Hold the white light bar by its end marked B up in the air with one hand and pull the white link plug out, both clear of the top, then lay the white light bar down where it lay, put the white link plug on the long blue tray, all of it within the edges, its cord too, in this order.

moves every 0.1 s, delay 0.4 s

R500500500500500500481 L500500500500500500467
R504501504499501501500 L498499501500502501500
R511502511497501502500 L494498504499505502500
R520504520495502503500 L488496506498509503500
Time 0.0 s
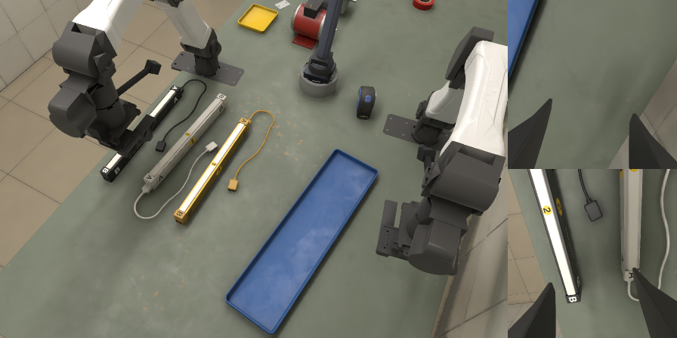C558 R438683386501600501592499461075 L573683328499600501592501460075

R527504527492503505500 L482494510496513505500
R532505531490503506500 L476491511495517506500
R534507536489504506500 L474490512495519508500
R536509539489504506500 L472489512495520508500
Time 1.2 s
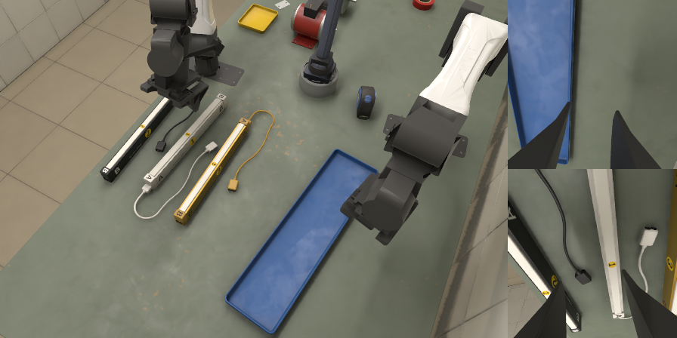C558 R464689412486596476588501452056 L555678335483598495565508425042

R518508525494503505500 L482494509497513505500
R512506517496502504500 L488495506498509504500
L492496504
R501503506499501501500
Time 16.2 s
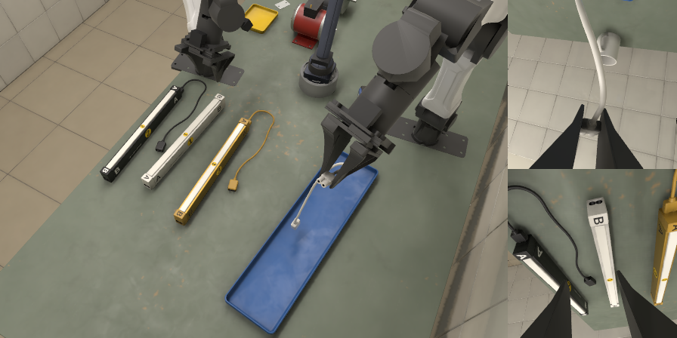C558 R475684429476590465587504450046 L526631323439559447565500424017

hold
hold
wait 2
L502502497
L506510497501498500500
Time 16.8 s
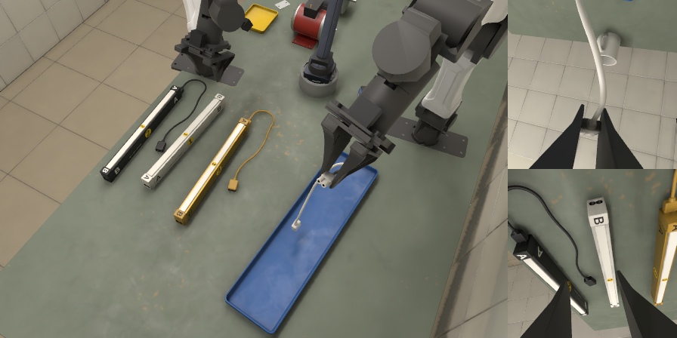C558 R475684429476590465587504450046 L526631323439559447565500424017

L510520498502497499500
L514533506503496498500
L515538515503496497500
L519539524504495496500
L521539530505495495500
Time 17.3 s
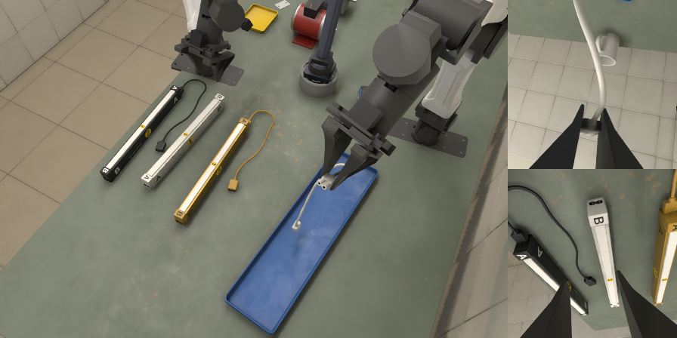C558 R475684429476590465587504450046 L526632322440559447566500425017

L521540536506495494500
L521542537507494494500
L522543537507494493500
L523544536508494493500
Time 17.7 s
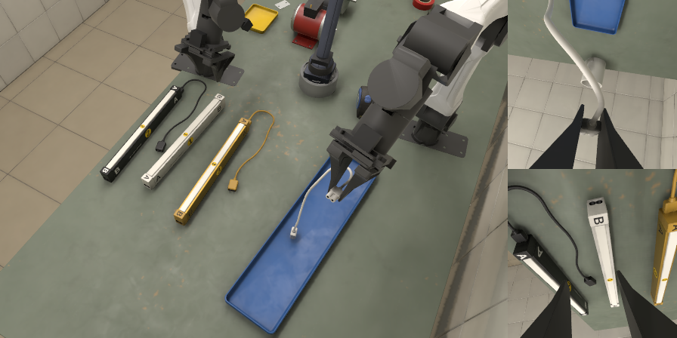C558 R475684429476590465587504450046 L532647327446566448570500428017

L522545536508494493500
L521545535508494494500
L519546534508495494500
L518547532507496494500
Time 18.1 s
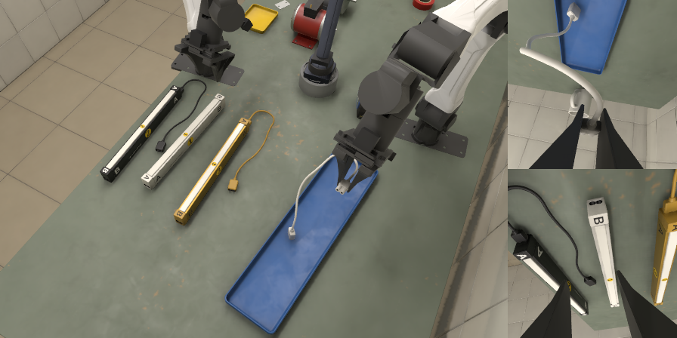C558 R475684429476590465587504450046 L540662339455575451574500433017

L516546527506496494500
L515546523506496495500
L514547519506497495500
L513547517505498495500
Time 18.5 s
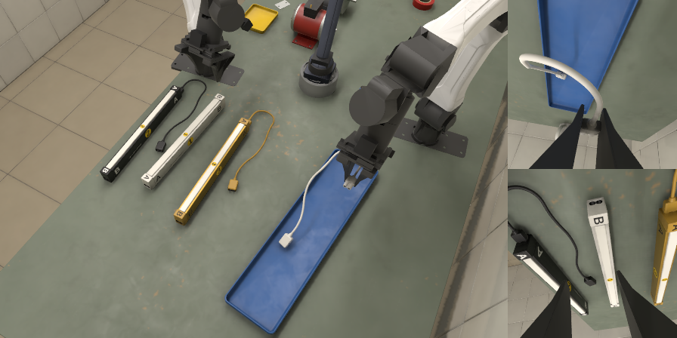C558 R475684429476590465587504450046 L547678351465584458578501437017

L510541513504498496500
L507534510504499496500
L505523506
L503514504
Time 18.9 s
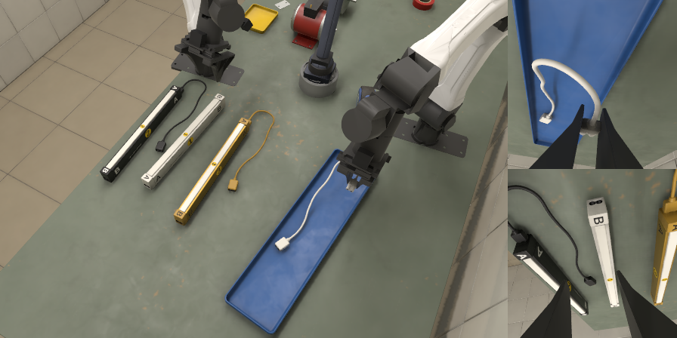C558 R475684429476590465587504450046 L552693359473589464580500440017

hold
hold
L501511504
L501517505501500498500
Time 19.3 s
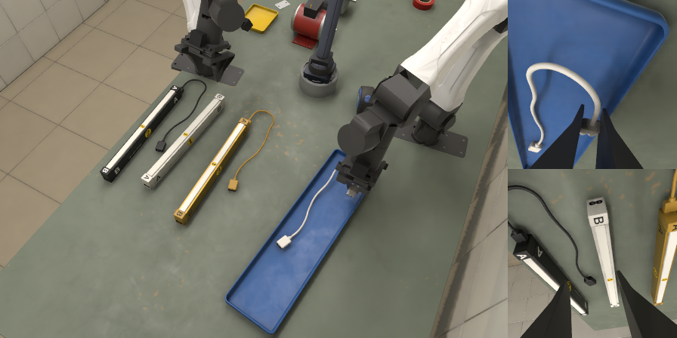C558 R475684429476590465587504450046 L554703362476591466581500441017

L500519505
L499515502
L498510501
L499506501500499500517
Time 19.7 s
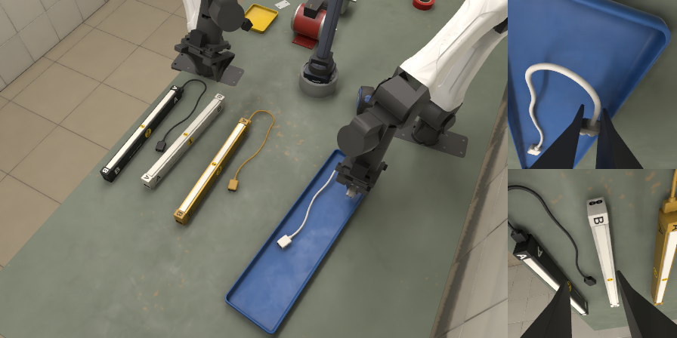C558 R475684429476590465587504450046 L554704362476591467581500441017

hold
hold
L502506502
L502504502
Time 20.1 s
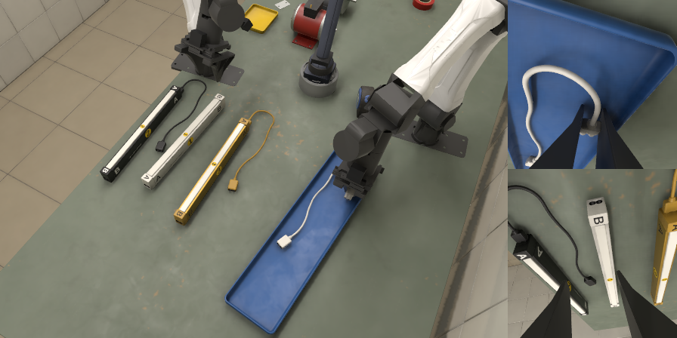C558 R475684429476590465587504450046 L554708363477592467581499441017

L502495501
L503483500
L503467495
L501453487
L501448477
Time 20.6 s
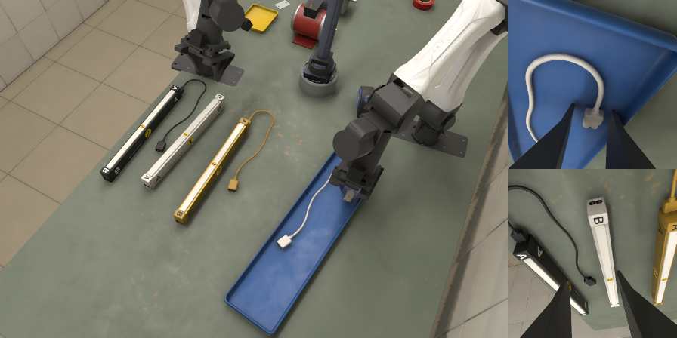C558 R475684429476590465587504450046 L554708363476591467581499441034

L504451472
L506459473
L506469477
L504482485
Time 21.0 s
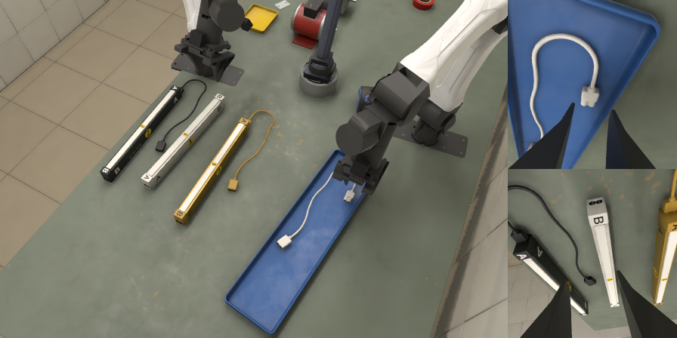C558 R475684429476590465587504450046 L555699361479592468581498441034

hold
hold
hold
hold
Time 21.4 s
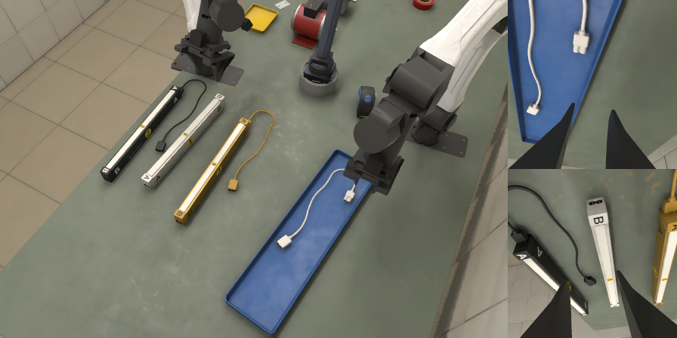C558 R475684429476590465587504450046 L556686352477591466581499442034

hold
hold
hold
hold
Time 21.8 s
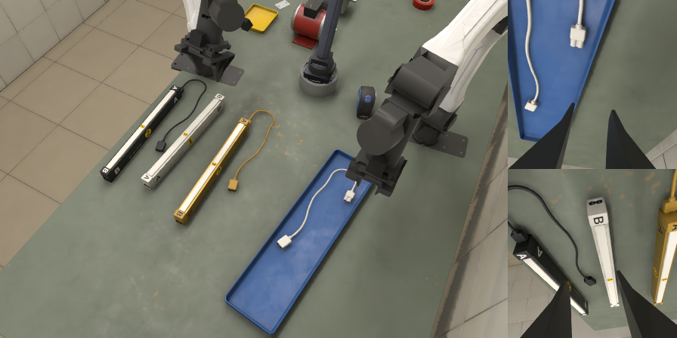C558 R475684429476590465587504450046 L557685351477592467581499442034

hold
hold
hold
hold
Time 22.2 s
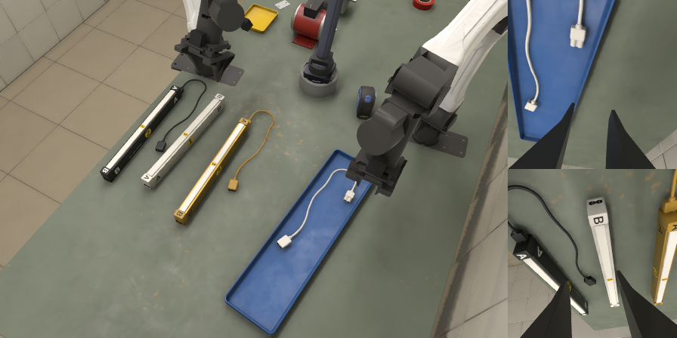C558 R475684429476590465587504450046 L557685351477592467581499442034

done
